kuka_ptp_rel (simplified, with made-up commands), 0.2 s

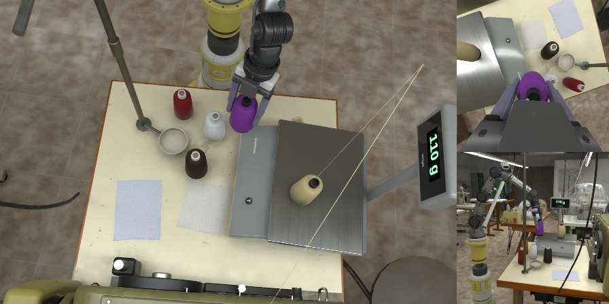R joints -17 20 3 102 -13 45 47, 454 96 221, 24 -10 -97, -36 -93 1, 56. Camera 848 73 1013, -35 0 -94, -14 99 5

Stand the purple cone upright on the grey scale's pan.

PTP_REL {A1 -4.83, A2 4.25, A3 -0.81, A4 -6.00, A5 -0.68, A6 3.23, A7 5.29}
GRIP(46.1)
